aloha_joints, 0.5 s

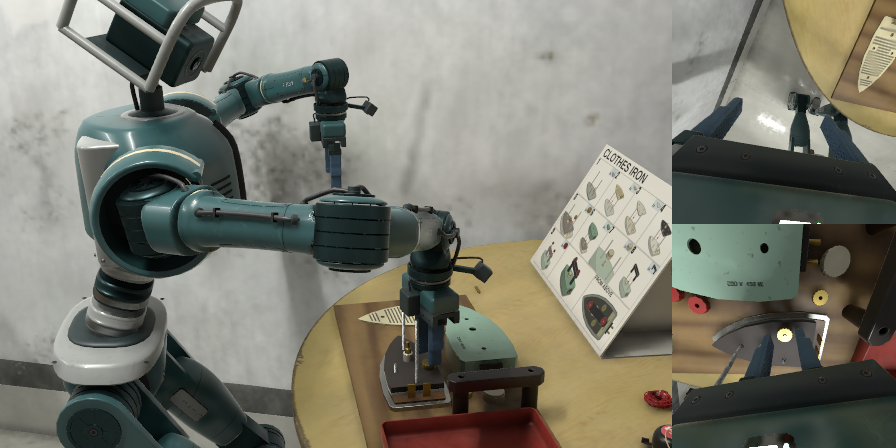R joints 99 41 -114 105 92 -71 48, 441 -174 845, -1 0 -100, 25 -97 0, 31. L joints 97 73 -78 126 -77 104 -126, 341 297 1009, 0 1 -100, 0 -100 -1, 110. Torso joints 347. Base. Camera 203 -1235 1467, 9 93 -35, 99 -10 -4
[1.692, 1.279, -1.356, 2.197, -1.345, 1.822, -2.193, 1.00, 1.726, 0.710, -1.991, 1.838, 1.611, -1.234, 0.842, 0.29, 0.347, 0.000, 0.000, 0.000]

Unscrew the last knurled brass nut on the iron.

[1.691, 1.279, -1.356, 2.196, -1.346, 1.822, -2.194, 1.00, 1.692, 0.702, -2.000, 1.824, 1.584, -1.209, 1.005, 0.00, 0.347, 0.000, 0.000, 0.000]
